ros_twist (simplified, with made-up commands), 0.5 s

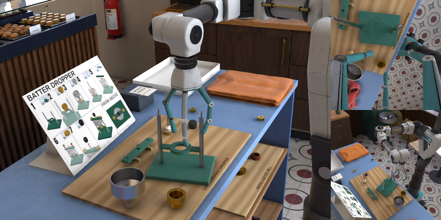R 380 88 197, 0 0 -100, -100 -1 0, 79, tips 0 -46 200, 39 23 200, -40 23 200. Base. Camera -232 905 765, 58 -69 -43, -78 -63 -5

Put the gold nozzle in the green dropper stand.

twist: {linear: {x: -0.027, y: 0.137, z: -0.146}, angular: {x: -0.01, y: 0.01, z: -0.15}}
gripper: {position: 0.076}
thumb: {thumb_x: 0.000, thumb_y: 0.003, thumb_z: 0.002}
index: {index_x: 0.001, index_y: 0.001, index_z: 0.002}
middle: {middle_x: 0.001, middle_y: -0.001, middle_z: 0.002}
cmd_vel: {linear: {x: 0.000, y: 0.000}, angular: {z: 0.000}}
